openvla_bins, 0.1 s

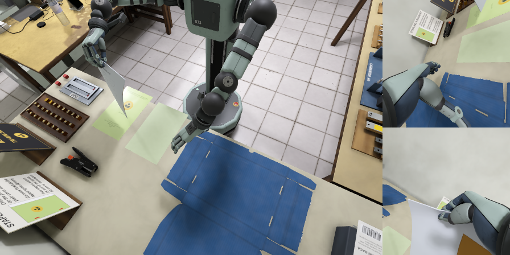R -309 -223 670, 24 88 40, -46 47 -75, 0, tips 11 34 105, 15 45 106, 4 45 106, -10 45 101. L -1 44 721, 15 45 88, 89 -45 9, 81, tips 13 31 89, 18 -110 90, 3 -111 91, -11 -111 88. Base. Camera 1606, -6 -48 -87

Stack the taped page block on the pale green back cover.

135 139 123 126 128 127 0 128 128 128 128 128 128 128 128 128 128 128 128 128 128 128 128 128 128 255 128 128 128 128 128 128 128 128 128 128 128 128 128 128 128
